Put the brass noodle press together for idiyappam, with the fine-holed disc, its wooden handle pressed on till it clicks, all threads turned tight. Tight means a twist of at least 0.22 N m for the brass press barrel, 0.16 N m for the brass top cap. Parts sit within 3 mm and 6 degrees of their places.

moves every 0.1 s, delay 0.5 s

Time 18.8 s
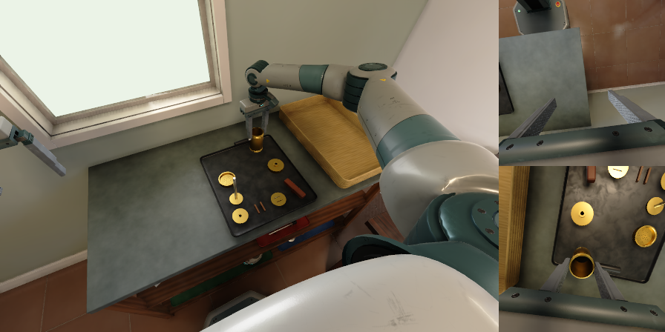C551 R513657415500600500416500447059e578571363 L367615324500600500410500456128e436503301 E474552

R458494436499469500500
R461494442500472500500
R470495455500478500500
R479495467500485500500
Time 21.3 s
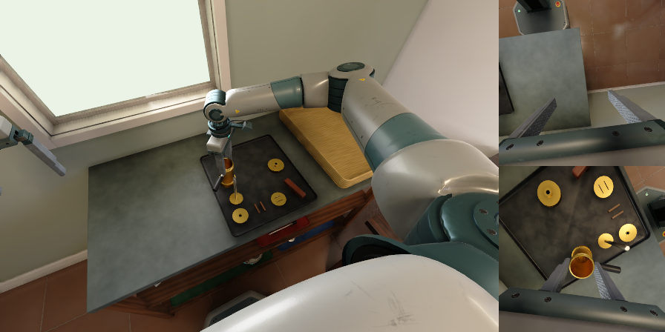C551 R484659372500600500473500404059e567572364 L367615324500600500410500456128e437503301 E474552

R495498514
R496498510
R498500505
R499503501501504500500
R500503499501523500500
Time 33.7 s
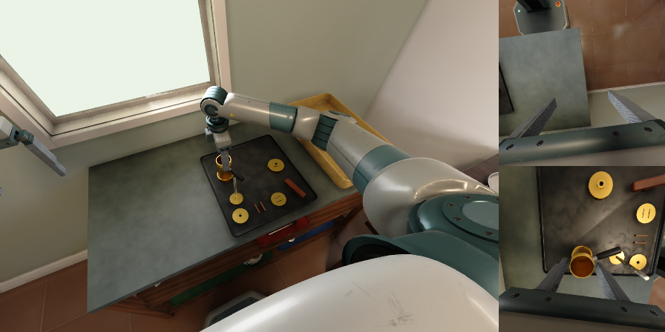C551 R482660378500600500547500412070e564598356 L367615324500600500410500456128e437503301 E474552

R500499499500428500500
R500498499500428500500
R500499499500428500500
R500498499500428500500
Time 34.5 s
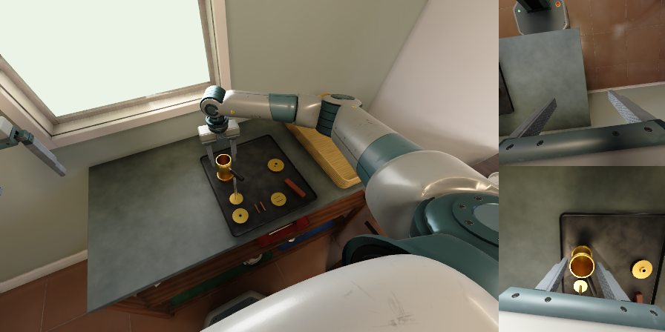C551 R482660378500600500587500549070e565588360 L367615324500600500410500456128e437503301 E474552

R500498499500428500500
R500499499500428500500
R500499498500428500500
R500499499500429500500
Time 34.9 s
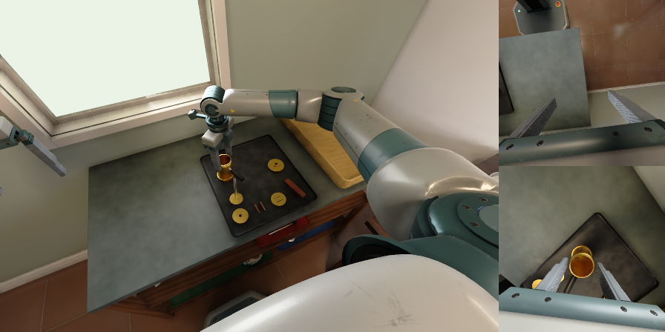C551 R482660378500600500525500597070e565584361 L367615324500600500410500456128e437503301 E474552

R500499498500429500500
R500499499500428500500
R500498499500428500500
R500499499500428500500
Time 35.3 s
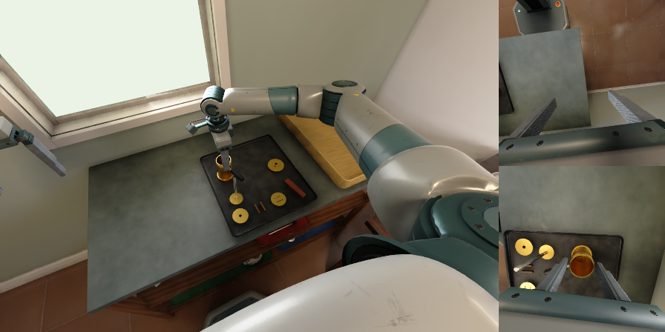C551 R482660378500600500448500585070e565581362 L367615324500600500410500456128e437503301 E474552

R500499499500428500500
R500499499500428500500
R500499499501428499500
R500499498501432499500
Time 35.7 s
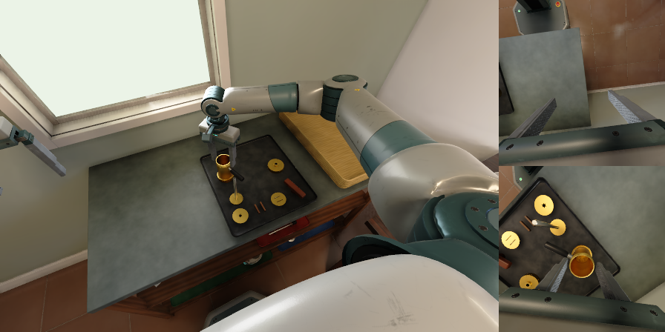C551 R481660378500600500403500522070e565578363 L367615324500600500410500456128e437503301 E474552

R500499499501450500500
R500498499500472500500
hold
hold
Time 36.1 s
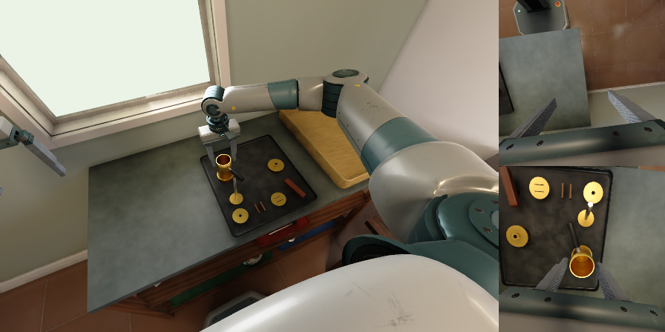C551 R482660378499600500416499445070e564575364 L367615324500600500410500456128e437503301 E474552

hold
hold
R500499499500500500460
R500499499500500500460
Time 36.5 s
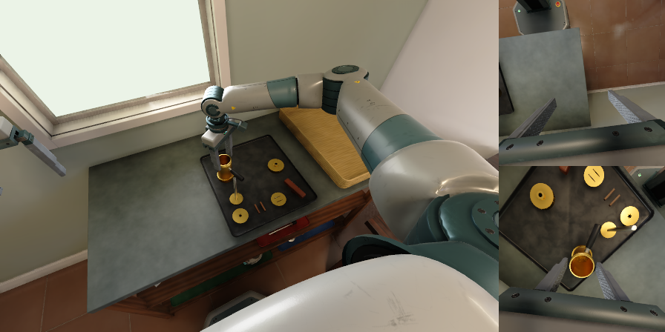C551 R482660378500600500455500411070e564574364 L367615324500600500410500456128e437503301 E474552

R500499499500500500460
R500499499500500500490
R500501499500503500490
R500503498500508500490
R500504498500523500500
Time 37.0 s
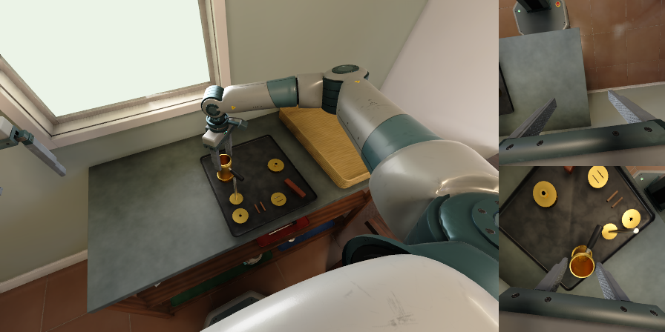C551 R482659378500600500456500410058e564574364 L367615324500600500410500456128e437503301 E474552

R500505498500542500500
R500505498500558500500
R500505498500567500500e498510498
R500505498500571500500e499509498
R500505498500572500500
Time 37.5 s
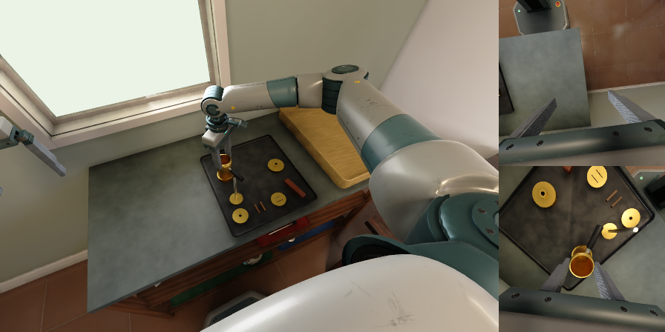C551 R481660379500600500452500412059e564574364 L367615324500600500410500456128e437503301 E474552

R500505498500572501500
R500505498500572501500
R500505498499572501500
R500505498499572501500
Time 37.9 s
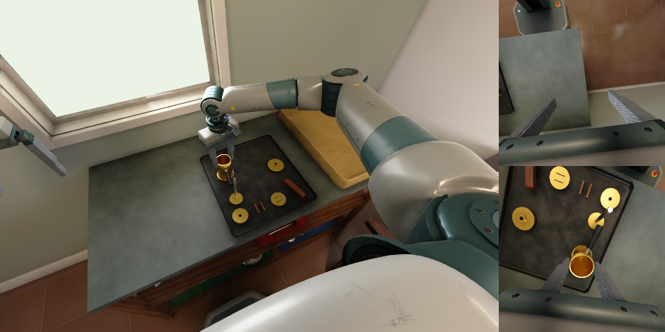C551 R481660379500600501410500456059e564576364 L367615325500600500410500456128e436503302 E474552

R500504498499572501500
R500504498500572500500
R500504498500572500500
R500504498500572500500
